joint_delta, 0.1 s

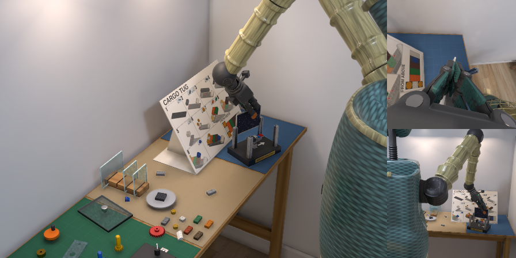R joints 133 23 -1 104 111 59 -30, 657 -531 171, -23 -58 -78, -93 36 1, 3. Torso joints 703. Base. Camera -68 1049 1116, 45 -73 -52, -85 -53 0

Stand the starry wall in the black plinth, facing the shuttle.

R468498501492488480519497 B500500500
